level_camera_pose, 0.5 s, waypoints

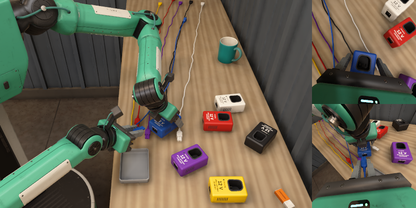R -62 702 642, 59 50 63, 73 1 -68, 18. L 50 757 754, 35 87 35, 71 0 -71, 80. Camera 795, 0 68 74, 100 0 0
R484675410559550563573501432018 L512689438535587535571500429080

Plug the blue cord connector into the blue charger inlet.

R484675410559549564573501432000 L513691439539584538570499429080
